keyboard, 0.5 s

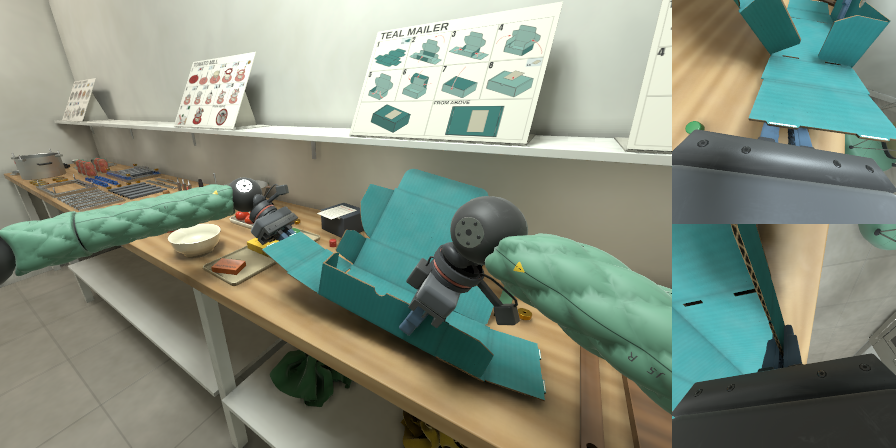R 112 350 397, -37 90 22, -51 0 -86, 3. L -92 342 650, 70 58 -40, -49 -1 -87, 12. Base. Camera 1229, -1 39 92, 100 3 0

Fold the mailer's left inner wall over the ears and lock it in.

R> a9 f36 w5 k5 l9 x2 L> d71 r18 w14 k13 q2 l2 z71 B 0 0 -0.1
